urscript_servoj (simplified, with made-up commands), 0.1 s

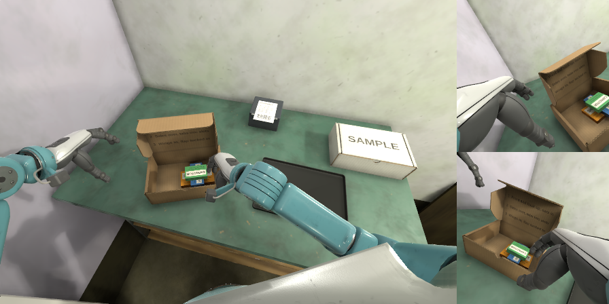R joints 11 20 -41 125 -2 -75 62, 404 -53 115, 13 38 -92, 99 -11 9, 54, tips 15 12 125, 21 81 125, 4 82 125. L joints 17 28 -8 117 42 -70 16, 490 192 191, 14 -36 -92, -95 20 -23, 90, tips 15 6 124, 21 -100 126, 4 -99 126. Torso joints 405. Base. Head -15 52. Camera 111 -19 615, 60 -16 -79, -26 -97 0
right: servoj([0.1917, 0.3451, -0.7123, 2.1848, -0.0342, -1.3053, 1.0793])
right: rq_move(111)
right: set_thumb([0.015, 0.012, 0.125])
right: set_index([0.021, 0.081, 0.125])
right: set_middle([0.004, 0.082, 0.125])
left: servoj([0.3001, 0.4898, -0.1460, 2.0439, 0.7364, -1.2187, 0.2817])
left: rq_move(15)
left: set_thumb([0.015, 0.006, 0.124])
left: set_index([0.021, -0.100, 0.126])
left: set_middle([0.004, -0.099, 0.126])
set_torso([0.405])
set_base([0.000, 0.000, 0.0000])
set_head([-0.2603, 0.9067])

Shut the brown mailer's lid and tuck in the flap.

right: servoj([0.1164, 0.4396, -0.6529, 2.2013, 0.0209, -1.1925, 1.0884])
right: rq_move(110)
right: set_index([0.021, 0.082, 0.125])
left: servoj([0.4575, 0.3887, -0.2566, 1.9681, 0.5650, -1.2841, 0.3785])
left: set_thumb([0.015, 0.006, 0.125])
left: set_index([0.021, -0.099, 0.126])
set_base([0.000, 0.000, 0.0003])
